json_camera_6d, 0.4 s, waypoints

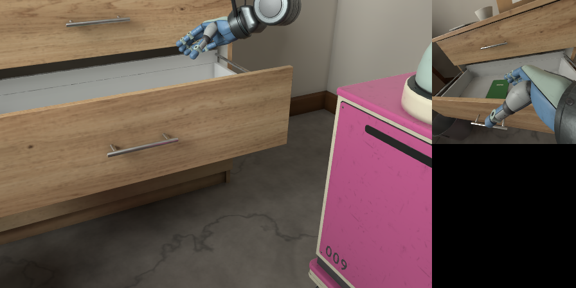R -63 -208 931, -77 64 1, -33 -41 85, 81, tips 13 -10 103, 18 89 104, 3 90 105, -11 90 102, -24 88 86. Camera 548, 0 -88 -47
{"arm": {"position": [-0.063, -0.208, 0.931], "rotation": [-0.548, -0.647, -0.530, -0.334, -0.412, 0.848], "gripper": 0.081, "thumb": [0.013, -0.010, 0.103], "index": [0.018, 0.089, 0.104], "middle": [0.003, 0.090, 0.105], "ring": [-0.011, 0.090, 0.102], "little": [-0.024, 0.088, 0.086]}}

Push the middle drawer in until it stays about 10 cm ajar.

{"arm": {"position": [-0.090, -0.129, 0.874], "rotation": [-0.737, -0.282, -0.614, -0.369, -0.593, 0.716], "gripper": 0.081, "thumb": [0.013, -0.010, 0.103], "index": [0.018, 0.089, 0.104], "middle": [0.003, 0.090, 0.105], "ring": [-0.011, 0.090, 0.102], "little": [-0.024, 0.088, 0.086]}}
